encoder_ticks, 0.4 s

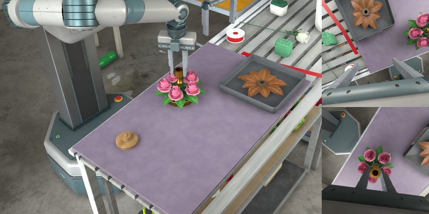R joints 110 2 -111 94 -71 69 142, 539 94 136, 0 0 -100, 84 55 0, 35. L joints 96 68 -85 121 97 -98 45, 486 379 180, -1 0 -100, -14 -99 0, 128. Torso joints 547. Base. Camera 1451 -761 1086, -57 47 -67, 68 73 -7
3298,2071,784,3122,1246,2834,3661,35,3136,2823,1082,3421,3155,934,2559,128,547,0,0,2048

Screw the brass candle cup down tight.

3319,2061,758,3122,1265,2811,3900,25,3137,2822,1082,3421,3155,934,2559,128,547,0,0,2048
